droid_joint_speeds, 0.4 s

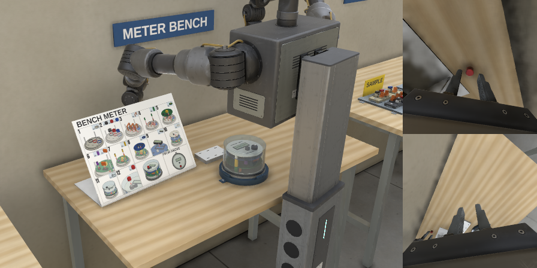R joints 128 50 -123 125 -74 18 36, 430 -341 317, 0 1 -100, -82 -58 0, 26. L joints 84 7 -127 57 -53 24 8, 590 144 35, -13 -11 -99, 65 -76 0, 36. Torso joints 854. Base. Camera -725 1219 893, 61 -66 -43, -73 -68 1

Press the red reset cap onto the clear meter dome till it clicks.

[0.00, 0.00, 0.00, 0.00, 0.00, 0.00, 0.00, 0.76, -0.09, -0.04, -0.03, -0.12, 0.04, 0.01, -0.04, 0.67, 0.000, 0.000, 0.000, 0.000]
